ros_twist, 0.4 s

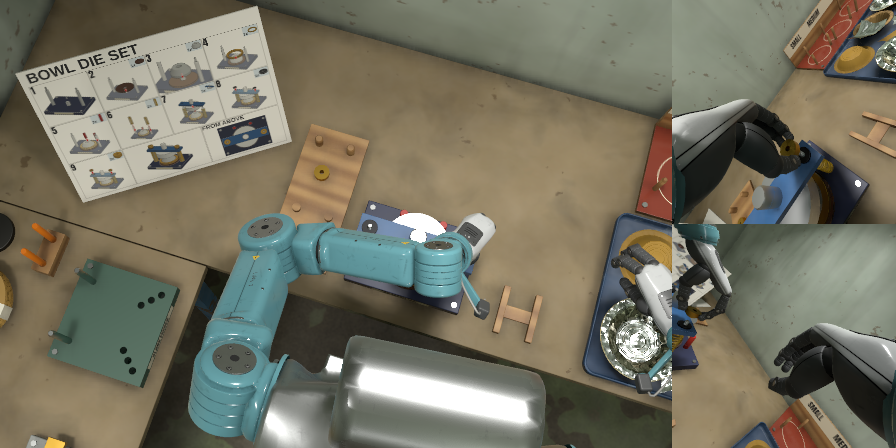R 411 -256 250, 40 31 -86, 71 48 51, 19, tips 15 30 125, 23 64 125, 6 64 125. L 394 -19 182, 0 0 -100, -95 31 0, 23, tips 15 -27 124, 24 -64 125, 7 -65 125. Base. Camera 18 75 1489, 26 9 -96, 30 -95 -1

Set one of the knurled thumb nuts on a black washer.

right_twist: {linear: {x: 0.000, y: 0.000, z: 0.000}, angular: {x: 0.00, y: 0.00, z: 0.00}}
right_gripper: {position: 0.019}
right_thumb: {thumb_x: 0.000, thumb_y: 0.000, thumb_z: 0.000}
right_index: {index_x: 0.000, index_y: 0.000, index_z: 0.000}
right_middle: {middle_x: 0.000, middle_y: 0.000, middle_z: 0.000}
left_twist: {linear: {x: 0.001, y: -0.004, z: -0.009}, angular: {x: 0.01, y: 0.00, z: 0.01}}
left_gripper: {position: 0.008}
left_thumb: {thumb_x: 0.000, thumb_y: 0.000, thumb_z: 0.000}
left_index: {index_x: 0.000, index_y: 0.000, index_z: 0.000}
left_middle: {middle_x: 0.000, middle_y: 0.000, middle_z: 0.000}
cmd_vel: {linear: {x: 0.000, y: 0.000}, angular: {z: 0.000}}
